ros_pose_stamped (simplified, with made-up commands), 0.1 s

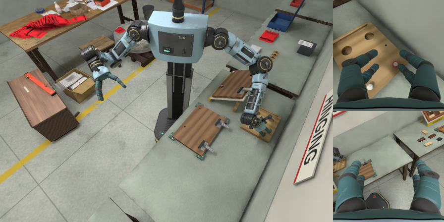R 467 -257 415, 58 63 -51, 62 -75 -22, 112, tips 19 -66 131, 19 66 131, -19 66 131, -19 -66 131. L 307 617 83, -29 68 -67, 92 39 0, 44, tips 19 31 131, 19 -30 131, -19 -30 131, -19 31 131. Base. Camera 983 154 1067, -56 -15 -81, -21 98 -3
right_pose: {position: {x: 0.4666, y: -0.2572, z: 0.4150}, orientation: {x: -0.835, y: -0.244, z: -0.423, w: 0.254}}
right_gripper: {position: 0.1117}
right_thumb: {thumb_x: 0.0186, thumb_y: -0.0658, thumb_z: 0.1312}
right_index: {index_x: 0.0186, index_y: 0.0657, index_z: 0.1312}
right_middle: {middle_x: -0.0186, middle_y: 0.0657, middle_z: 0.1312}
right_ring: {ring_x: -0.0186, ring_y: -0.0657, ring_z: 0.1312}
left_pose: {position: {x: 0.3067, y: 0.6174, z: 0.0835}, orientation: {x: -0.507, y: -0.761, z: -0.223, w: 0.337}}
left_gripper: {position: 0.0445}
left_thumb: {thumb_x: 0.0186, thumb_y: 0.0305, thumb_z: 0.1309}
left_index: {index_x: 0.0186, index_y: -0.0301, index_z: 0.1307}
left_middle: {middle_x: -0.0186, middle_y: -0.0303, middle_z: 0.1309}
left_ring: {ring_x: -0.0186, ring_y: 0.0306, ring_z: 0.1309}
base: {forward: 0.0000, left: 0.0000, turn_left: 0.000}

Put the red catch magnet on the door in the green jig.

right_pose: {position: {x: 0.4667, y: -0.2573, z: 0.4148}, orientation: {x: -0.835, y: -0.244, z: -0.423, w: 0.254}}
left_pose: {position: {x: 0.3223, y: 0.6393, z: 0.0750}, orientation: {x: -0.587, y: -0.692, z: -0.275, w: 0.318}}
left_gripper: {position: 0.0444}
left_thumb: {thumb_x: 0.0186, thumb_y: 0.0299, thumb_z: 0.1309}
left_index: {index_x: 0.0186, index_y: -0.0303, index_z: 0.1307}
left_middle: {middle_x: -0.0186, middle_y: -0.0303, middle_z: 0.1305}
left_ring: {ring_x: -0.0186, ring_y: 0.0307, ring_z: 0.1309}
base: {forward: 0.0001, left: -0.0001, turn_left: 0.000}
